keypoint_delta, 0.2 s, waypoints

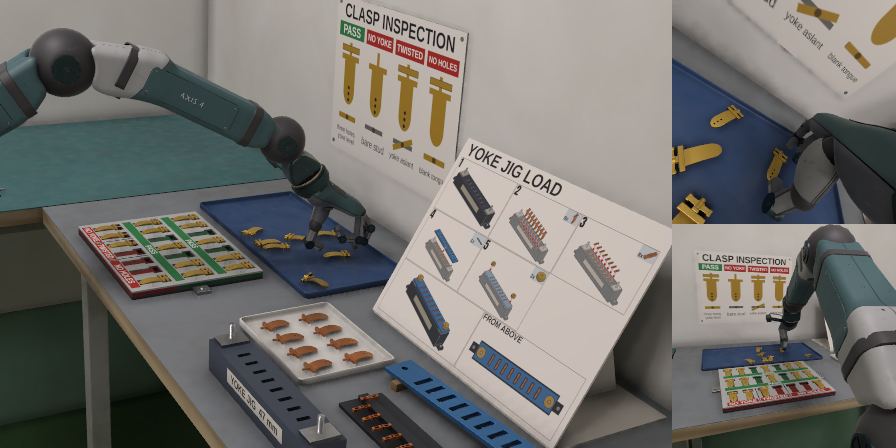R 38 657 1608, -3 100 4, 97 2 26, 31, tips 15 15 108, 16 78 108, 6 43 74. Base. Camera 672, 2 35 94, 100 -6 0

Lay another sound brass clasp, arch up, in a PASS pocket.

R500502499507501503498500500t500501498i500500499m500500500 B500500500
